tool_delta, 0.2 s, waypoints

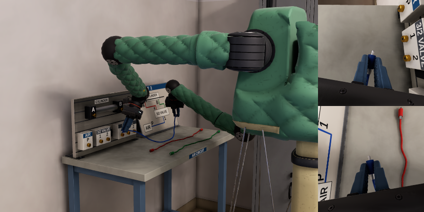R 108 447 2482, 13 87 48, 96 2 -29, 13. L -176 448 2050, -39 87 -30, -64 -2 76, 13. Base. Camera 1381, 0 16 99, 100 0 0

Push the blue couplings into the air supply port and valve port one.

R466495468510498484487 L522487498491499517487 B500500500
